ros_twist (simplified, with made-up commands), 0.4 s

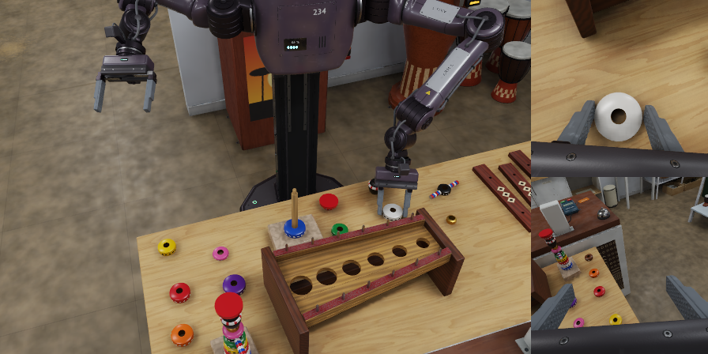R 445 -482 401, 85 -17 -50, -23 -97 -5, 110. L 524 181 17, 47 -12 -87, -26 -97 0, 58. Base. Camera 1420 -218 1085, -71 4 -70, 10 99 -5

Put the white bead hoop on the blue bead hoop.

right_twist: {linear: {x: 0.000, y: 0.000, z: 0.000}, angular: {x: 0.00, y: 0.00, z: 0.00}}
right_gripper: {position: 0.110}
left_twist: {linear: {x: 0.002, y: -0.008, z: 0.016}, angular: {x: 0.00, y: 0.00, z: 0.00}}
left_gripper: {position: 0.042}
cmd_vel: {linear: {x: 0.000, y: 0.000}, angular: {z: 0.000}}
